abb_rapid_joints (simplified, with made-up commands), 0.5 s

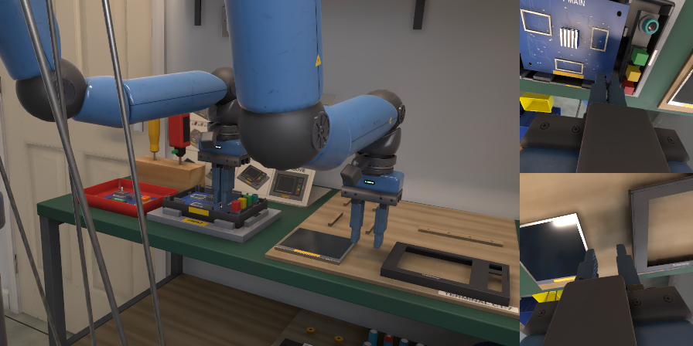R joints 6 7 88 0 -95 -6, 477 -259 49, 0 0 -100, 0 -100 0, 30. L joints -23 12 85 0 -97 24, 477 42 69, -1 0 -100, 1 -100 0, 7. Torso joints 823. Base. Camera -306 -431 357, 87 43 -25, 46 -89 4
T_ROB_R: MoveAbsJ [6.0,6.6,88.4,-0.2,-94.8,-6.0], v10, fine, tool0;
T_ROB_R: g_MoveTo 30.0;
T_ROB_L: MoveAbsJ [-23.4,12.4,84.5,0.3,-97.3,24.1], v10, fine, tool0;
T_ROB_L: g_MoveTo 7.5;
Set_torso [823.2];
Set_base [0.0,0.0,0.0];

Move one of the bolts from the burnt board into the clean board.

T_ROB_L: MoveAbsJ [-23.4,12.4,83.3,0.4,-95.8,24.1], v20, fine, tool0;
T_ROB_L: g_MoveTo 0.0;
Set_base [-0.1,0.0,0.0];
